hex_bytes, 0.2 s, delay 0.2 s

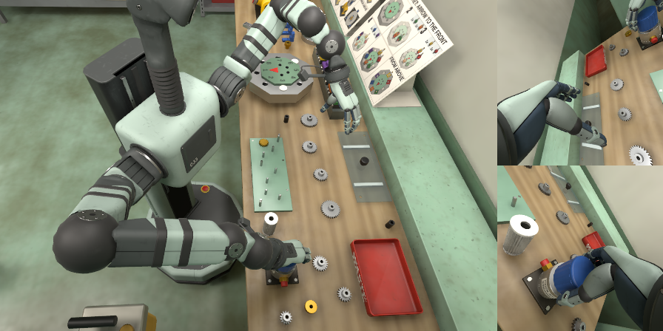R 121 746 222, -1 100 0, 96 1 29, 71, tips 13 -3 105, 17 81 105, 3 81 105, -10 82 102. L 267 601 567, -1 100 -1, -61 1 79, 81, tips 13 10 103, 18 -89 104, 3 -89 105, -11 -90 102. Base. Camera 845, 3 83 56, 100 -4 0

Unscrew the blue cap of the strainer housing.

7F680C7FB7FF807D6D1D88008008008008008008008008008008008007FA800802800800800000800800800800800800800800800800800800800800800
